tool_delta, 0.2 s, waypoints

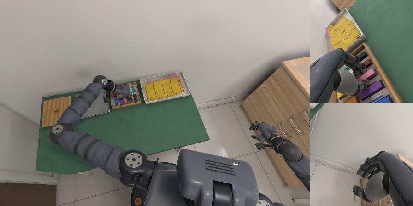R 552 813 268, 1 99 17, 5 -17 98, 25, tips 15 27 125, 21 67 125, 4 67 125, -12 67 121, -28 69 109. L -157 896 509, -1 100 3, -98 0 -20, 9, tips 15 -35 124, 24 -59 125, 6 -59 126, -10 -42 56, -22 -42 51. Base. Camera 924, 3 88 47, 100 -3 0

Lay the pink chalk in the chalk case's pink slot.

R500500500500500500501t500499499i500500500m500500500r500500500l500500500 L500500502500500500491t500488496i499505498m500507497r499500500l501501500 B500500500
